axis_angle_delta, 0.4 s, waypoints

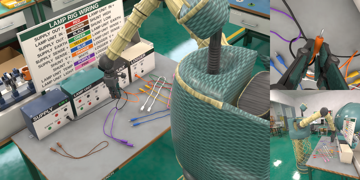R 698 -162 878, -10 -4 -99, 36 -93 1, 13. Base. Camera -321 911 2064, 50 -61 -62, -81 -58 -8

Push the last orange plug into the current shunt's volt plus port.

position: 0.3 -8.4 1.2; rotation: 0.00 0.00 -1.00 26.8; gripper: 0.0
base: 0.0 0.0 0.0
